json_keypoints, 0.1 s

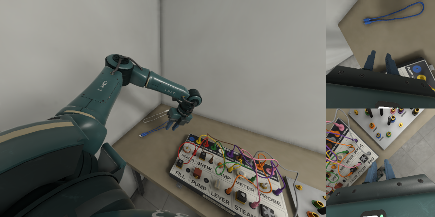R 350 -228 187, 24 -10 -97, -40 -92 -1, 22. L 443 296 129, -20 37 -91, 77 -51 -38, 30. Base. Head 40 34. Camera 97 57 540, 63 53 -56, 64 -76 0
{"right": {"points": [320.6, -216.6, 302.9, 357.8, -209.3, 187.1, 341.2, -247.6, 186.9]}, "left": {"points": [467.3, 252.2, 238.5, 462.3, 283.4, 120.1, 424.0, 308.9, 138.8]}, "base": [0.0, 0.0, 0.000], "head": [0.700, 0.600]}

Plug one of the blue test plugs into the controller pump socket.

{"right": {"points": [320.9, -216.8, 302.4, 358.0, -209.6, 186.6, 341.4, -247.8, 186.4]}, "left": {"points": [485.7, 277.8, 229.8, 479.6, 312.4, 112.3, 434.0, 323.9, 128.6]}}
